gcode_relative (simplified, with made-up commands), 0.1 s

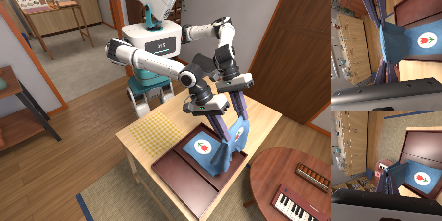R 753 -77 1043, 58 28 -76, -74 -20 -64, 7. L 717 59 1042, 65 4 -76, -74 -20 -64, 7. Base. Camera 913 -423 1504, -60 36 -72, 51 86 1

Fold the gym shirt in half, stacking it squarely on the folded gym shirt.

T1 G91 G1 X3.2 Y0.5 Z-1.8 A0.5 B-0.4 C-0.5 S5.0
T2 G91 G1 X4.1 Y0.8 Z-0.8 A0.1 B-0.5 C-0.1 S4.4
